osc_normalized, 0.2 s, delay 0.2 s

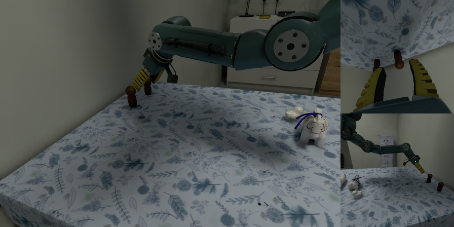R -179 -506 113, -19 -62 -76, 96 -28 -2, 61. Base. Camera 441 -131 378, -80 -37 -48, -39 92 -7

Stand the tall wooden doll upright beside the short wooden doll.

[0.006, 0.021, 0.019, 0.009, -0.004, 0.000, -0.31, 0.000, 0.000, 0.000]
